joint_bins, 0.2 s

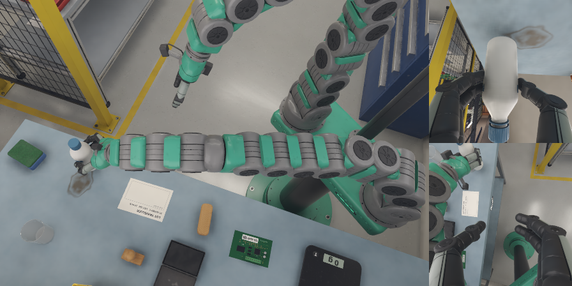R joints 20 -1 -2 23 5 23 114, 514 -358 278, 33 -10 -94, -68 -72 -16, 50, tips 0 -34 145, 12 33 146, -12 33 147. L joints -53 26 11 0 17 18 -118, 810 -433 106, 48 -63 -61, 79 61 1, 49, tips 0 35 145, 12 -32 146, -12 -32 146. Camera 737 59 943, -29 -33 -90, -82 58 6

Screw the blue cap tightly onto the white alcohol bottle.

128 128 128 128 128 128 128 102 128 128 128 128 128 128 128 128 128 128 128 128 131 129 124 125 70 128 128 128 128 128 128 128 128 128
